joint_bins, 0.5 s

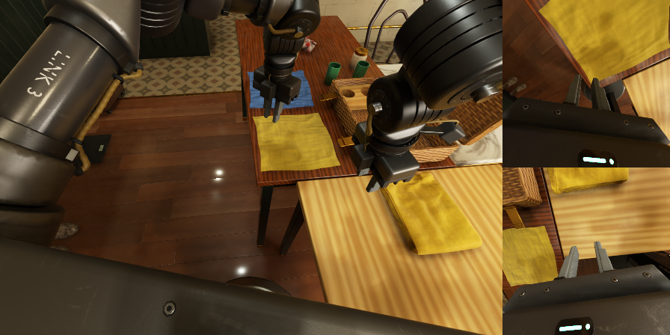R joints 127 17 -115 134 -68 17 90, 394 -183 177, 7 -19 -98, -93 -36 0, 30. L joints 112 -6 -123 66 -68 36 -48, 589 37 144, -5 3 -100, -49 -87 0, 20. Torso joints 650. Base. Head 10 55. Camera 120 14 554, 56 10 -82, 17 -98 0

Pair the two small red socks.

130 128 129 131 128 128 132 71 129 130 131 134 128 125 131 46 128 102 128 129 128 128
